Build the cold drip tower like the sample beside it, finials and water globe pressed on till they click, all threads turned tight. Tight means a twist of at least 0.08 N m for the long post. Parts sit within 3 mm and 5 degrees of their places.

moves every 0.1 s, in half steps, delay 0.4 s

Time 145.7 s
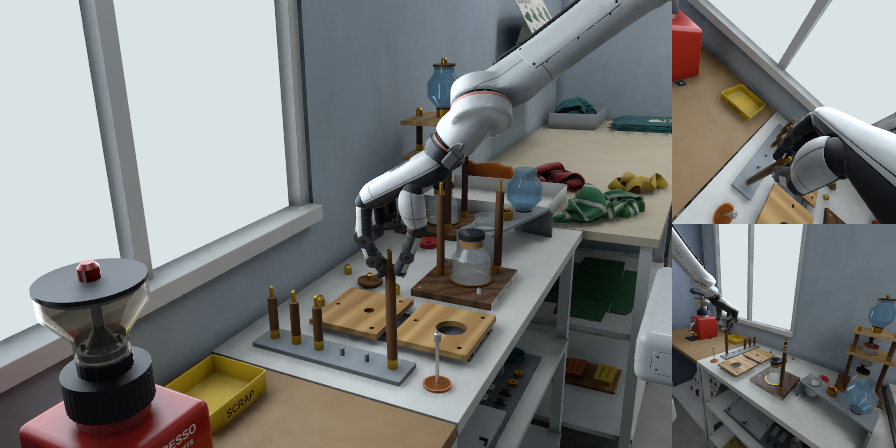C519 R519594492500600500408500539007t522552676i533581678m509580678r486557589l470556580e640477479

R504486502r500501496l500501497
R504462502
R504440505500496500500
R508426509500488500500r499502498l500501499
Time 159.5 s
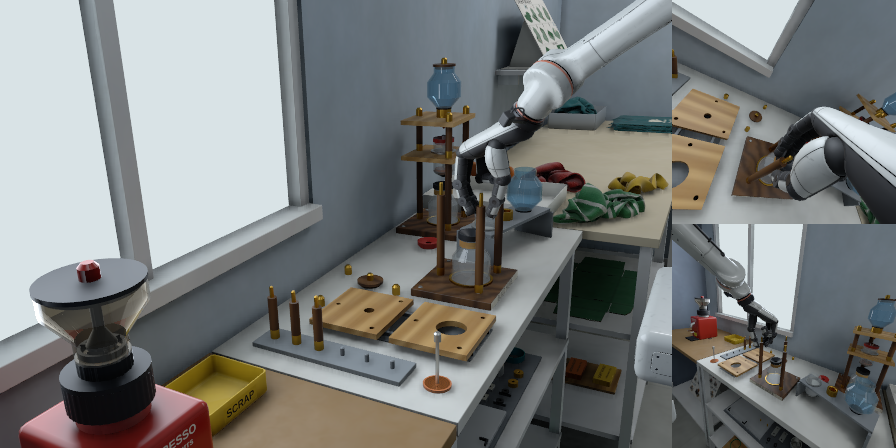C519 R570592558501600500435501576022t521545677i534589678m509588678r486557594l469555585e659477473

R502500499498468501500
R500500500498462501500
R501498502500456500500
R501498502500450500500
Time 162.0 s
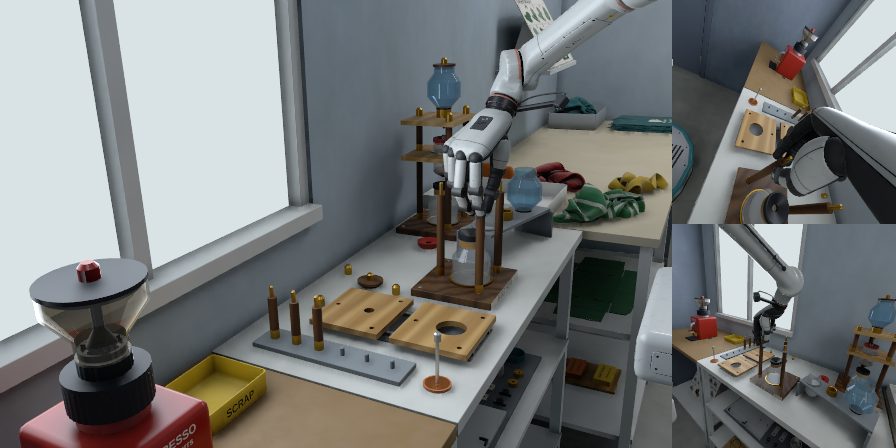C519 R570592559499600500422500437010t522550677i534583679m509581678r486557594l469555585e639482504

R503498497500584500500t502514495i498493497m499493496r500500496l501501496
R505498496503592500500t502516494i498492497r500500496
R502498496503586500500t503515495r500501496l500501497
R502498496504576502500r500501496l500501497
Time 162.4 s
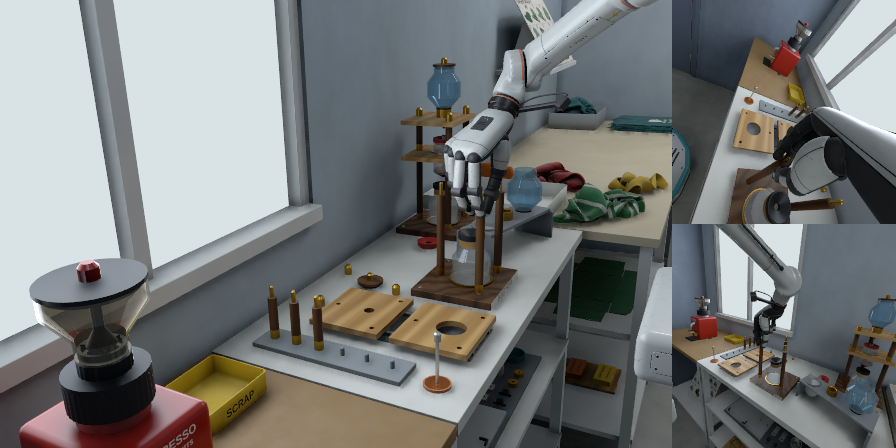C519 R570592559500600500417500445008t521552676i534581678m509581678r486557591l470556582e640481502

R502498496504564502500r500501496l500501497
R500498497503552500500
R502498499503546500500r499501496l500501497
R502498499503540500500
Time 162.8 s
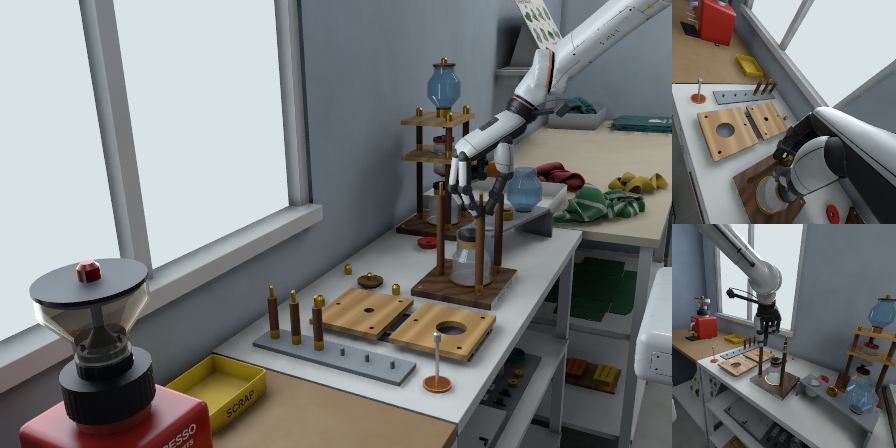C519 R570592559501600499400501505006t521553676i534581678m508580677r486558586l470557578e649477486

R500498497503534500500
R502498499502530499500r500502498l500501499
R502498499502528499500
R500498500502526499500
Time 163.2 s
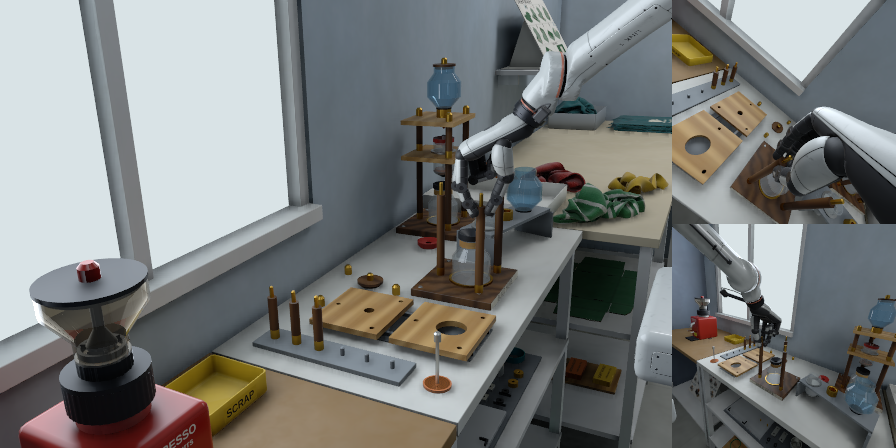C519 R570592559500600499411501546006t521553676i534581678m508580677r486559582l470558574e655476477

R500498500500526500500
R500498500500526500500
R502498499500526500500
R502498499500528500500
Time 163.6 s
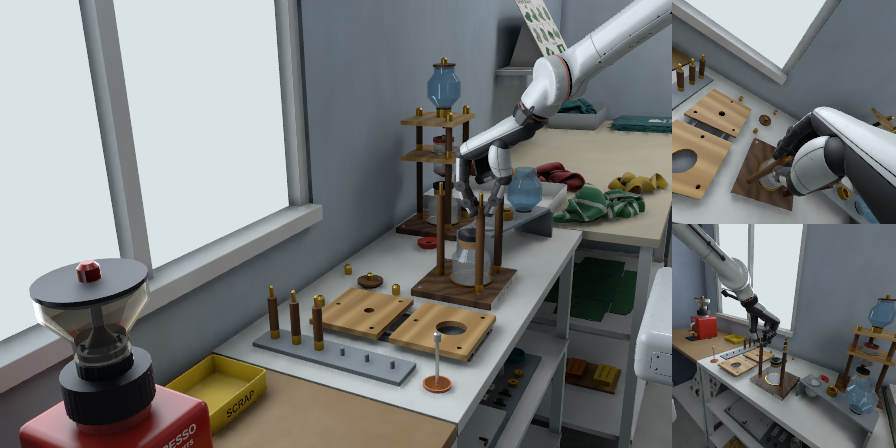C519 R570592558500600500425500567006t521553676i534582678m508580677r486560579l469560572e658477473

R500498500502532499500
R500498500502538499500
R500498500500546500500
R500498500500556500500
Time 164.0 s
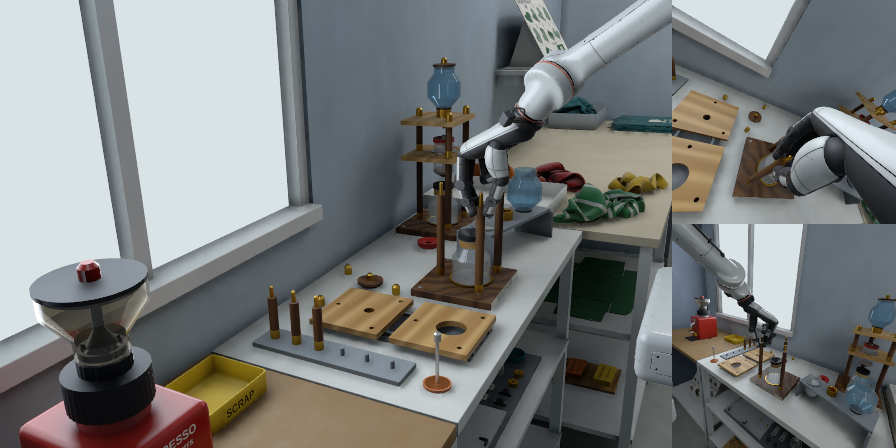C519 R570592558500600499440500580006t521553676i534582678m508580677r486561579l469560572e659477473

R500498500499570498500
R498498501499584498500
R498498501500594497500t503515495i497490496
R498498501500600497500
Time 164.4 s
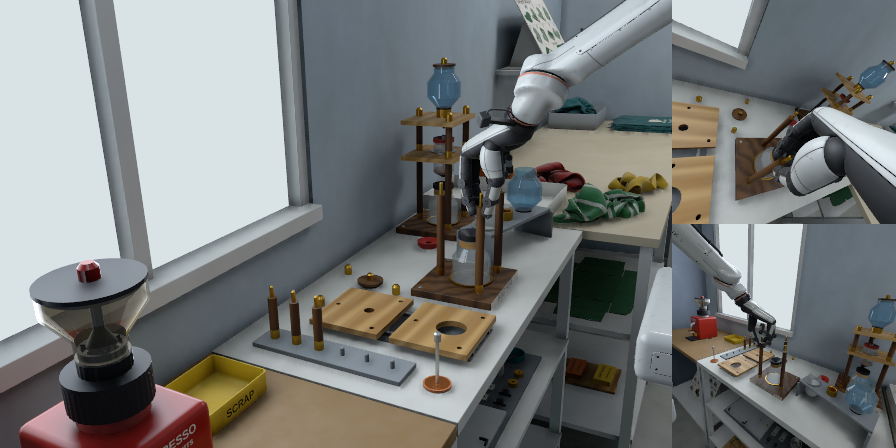C519 R570592558499600500465500594006t521553676i534582678m508580677r486561579l469560572e658477475

R498498501499602498500
R500498503497602500500
R500498503497604500500
R501498502497602500500
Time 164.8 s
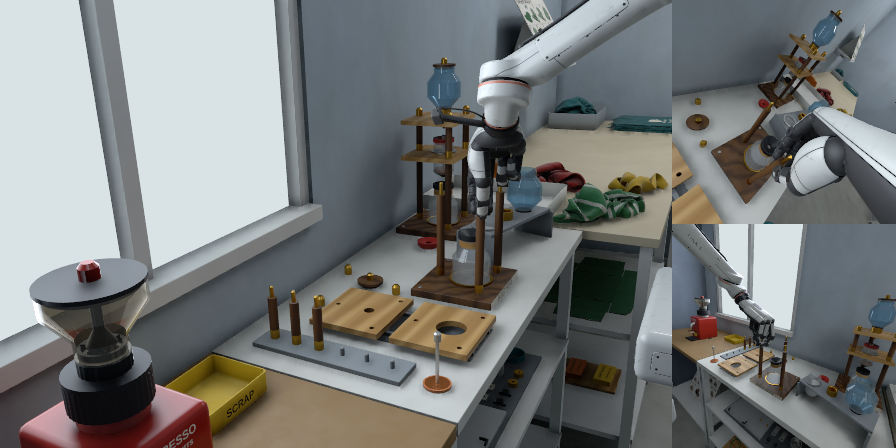C519 R570592558499600500526500596006t521553676i534581678m508579677r486561579l469560572e646477482

R503498503497600500500
R503498503496600501500
R503498503496602501500t503516495i498490497m500496499
R503498503497602503500
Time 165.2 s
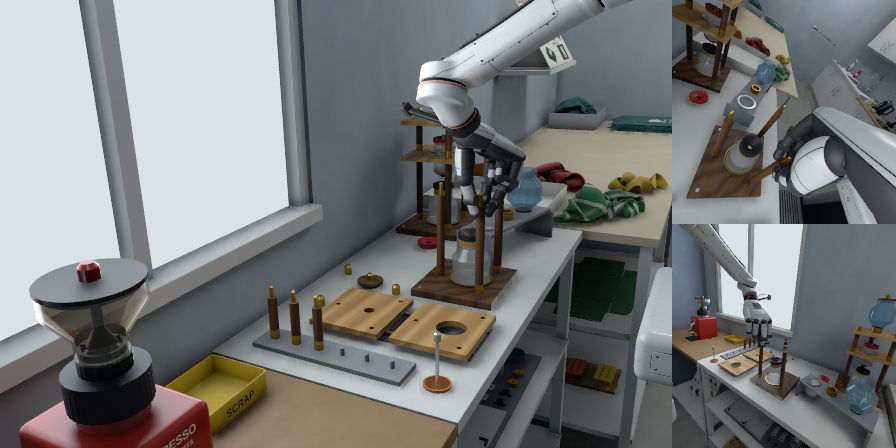C519 R569592558499600501587500549006t521552676i534581678m508579677r486561579l469560572e626482493

R504498502497604503500
R504498502497602503500
R504498502498604504500
R506498501498602504500
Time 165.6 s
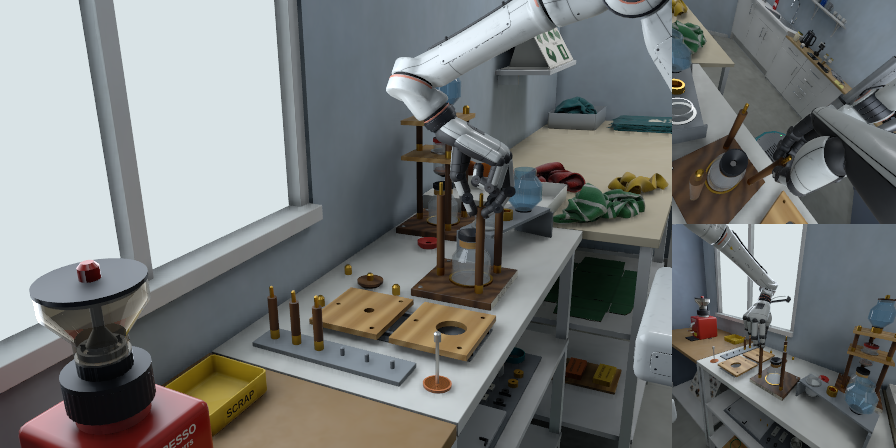C519 R569592559500600501599500485006t521552676i534581678m508579677r486561579l469560572e614490506

R506498501498586504500
R503498500499544506500
R503498500499514506500
hold
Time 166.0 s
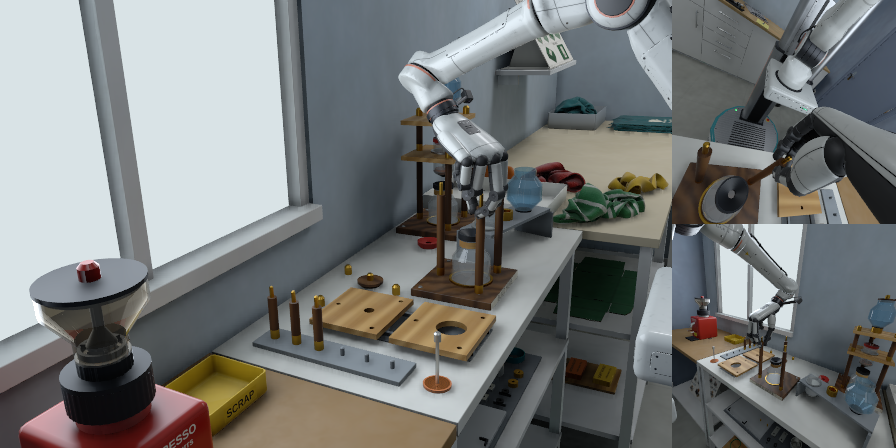C519 R569592559502600501551500414006t521552676i534581678m508578677r486561579l469560572e616494516

hold
R502498499501502502500t502510497i499494498m500498499
Rt500502500i500499500m500499500
Rt500499500i500501500m500501500
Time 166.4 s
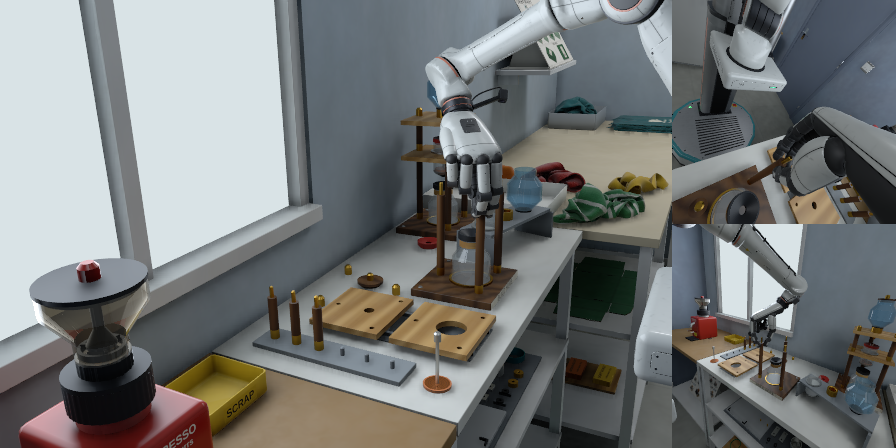C519 R569592559501600500513500401006t521552676i534581678m508578677r486561579l469560572e621492517

R503498500498496501500t500499500i500502500m500502500
R503498500498488501500t500498500i499502500m500502500
R502498499500478500500t500498500i499502500m500503500
R500500497502446499500t501495500i500505500m500507500r500499502l501498503
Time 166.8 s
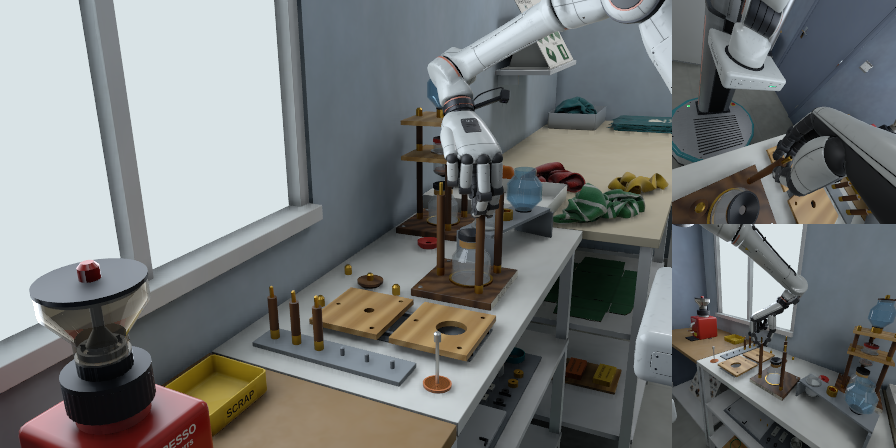C519 R569592559500600500512500401007t520552676i534581678m508579677r486561579l469560572e622492517

R500500497502414499500m501508500r500499505l500498504
R499498496502400499500r500496507l501497508
R499498496500398497500i500501500m501501500r500498509l500499505
R500500497500398497500r500500506
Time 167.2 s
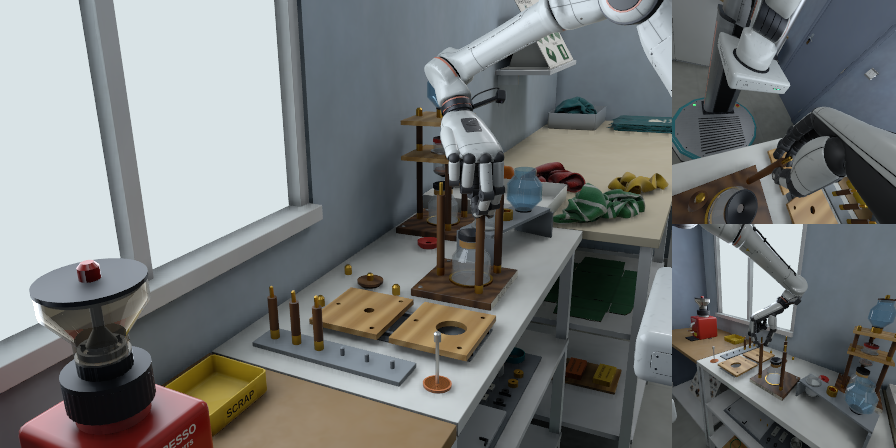C519 R569592559500600500522500402012t520549676i533584678m508582678r486561579l469560572e620493517

R500500497500398497500r500500506l501500502
R502498496503396497500r500500503l501500502
R502496496503396497500r500500503l500500502
R502496496502396499500r500500502l500500502
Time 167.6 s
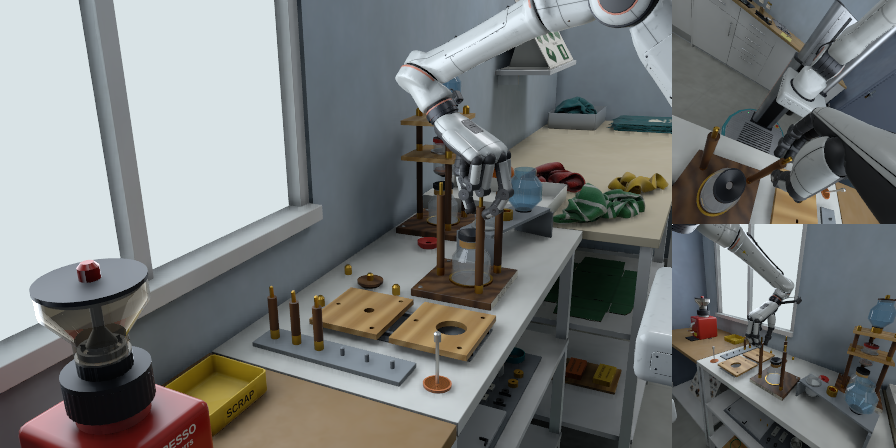C519 R569592559499600500574501432022t521545676i534588678m509589678r486557586l469557578e614493512

R503498497502398499500
R503498497503398500500l501499502
R503498497501398502500
R505498496501396502500
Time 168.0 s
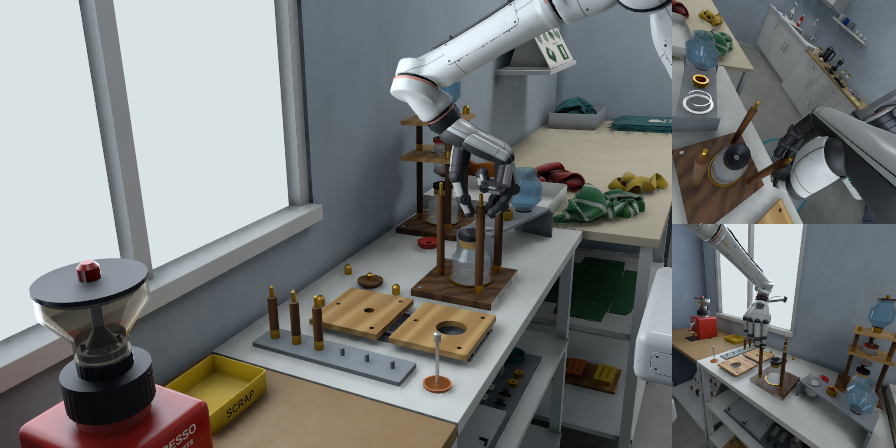C519 R569592559500600500599500514021t521545676i534588678m509588677r486557593l469557582e618487500

R505498496503400500500
R503498497501402502500
R503498497501406502500
R504496499503420503500
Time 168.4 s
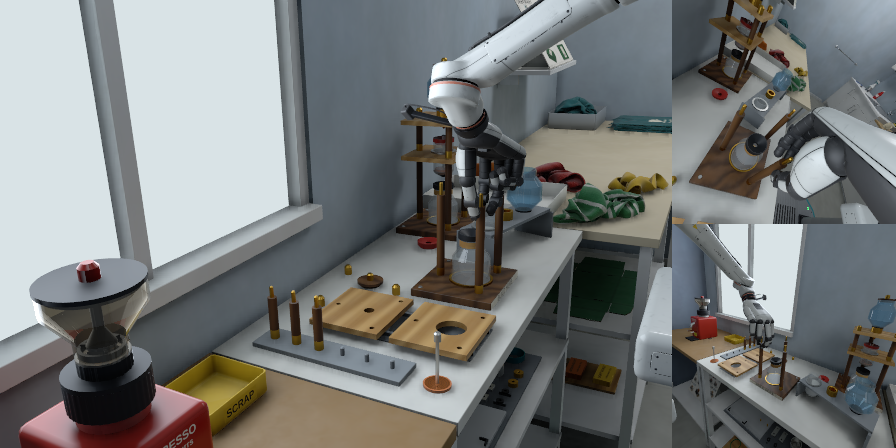C519 R570593559500600499560501580021t521545676i534588678m509588677r486557594l470556584e635479488

R504496499501436504500
R503498500500448503500
R500498500500458503500
R502498499500464503500
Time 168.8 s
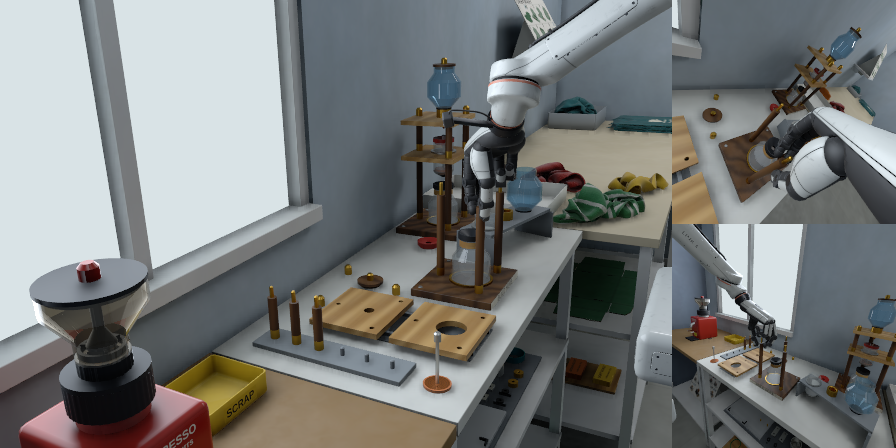C519 R570593558502600499489501599021t521545676i534588678m509588677r486557594l470556584e653476479

R503496500501470502500
R501496502501472502500
R501498502500476503500
R501500502500476503500
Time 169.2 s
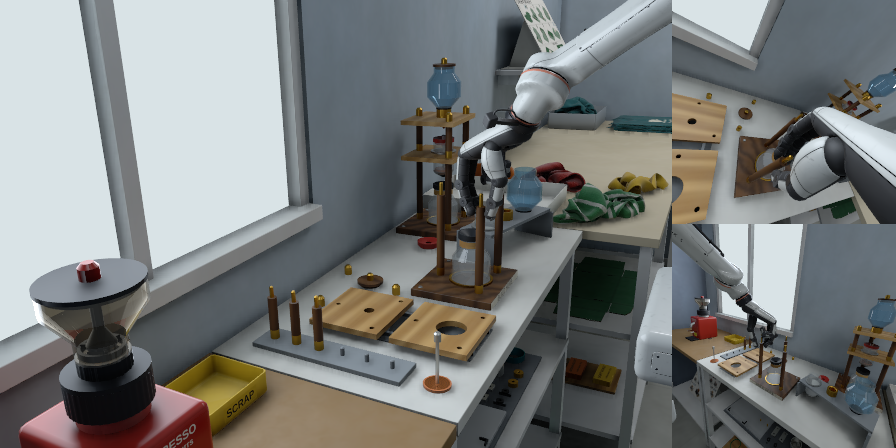C519 R570593558501600499449501586021t521545676i534588678m509588677r486557594l470556584e659477474

R501500502498474501500
R501498502500472500500
R501498502500470500500
R500500500500468500500
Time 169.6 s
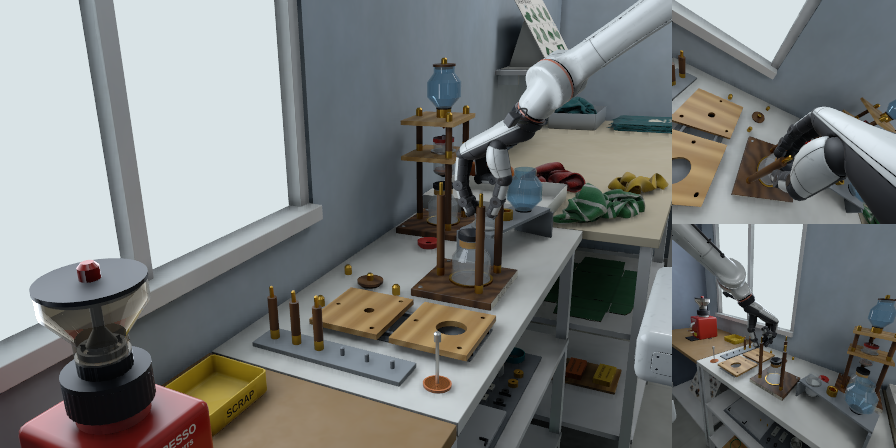C519 R571592558501600500431500573021t521545676i534588678m509588677r486557594l470556584e659477473

R500500500498462501500
R501500502498456501500
R501500502500450500500
R501498502500442500500
